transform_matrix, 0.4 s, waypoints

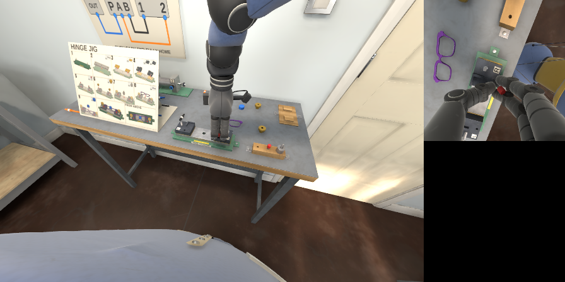R 465 140 67, -1 1 -100, -93 -36 1, 0, tips 0 -9 175, 15 12 179, -15 5 177. Base. Camera 127 28 426, 62 25 -75, 38 -93 0
matrix: 0.361 -0.932 -0.011 0.465 -0.932 -0.361 0.008 0.140 -0.011 0.007 -1.000 0.067; gripper: 0.000; thumb: 0.000 -0.009 0.175; index: 0.015 0.012 0.179; middle: -0.015 0.005 0.177
base: 0.000 0.000 0.000

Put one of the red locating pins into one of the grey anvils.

matrix: 0.362 -0.932 -0.009 0.469 -0.932 -0.362 0.008 0.140 -0.010 0.005 -1.000 0.067; thumb: 0.000 -0.003 0.173; index: 0.015 0.003 0.175; middle: -0.015 0.000 0.175
base: 0.000 0.000 -0.001
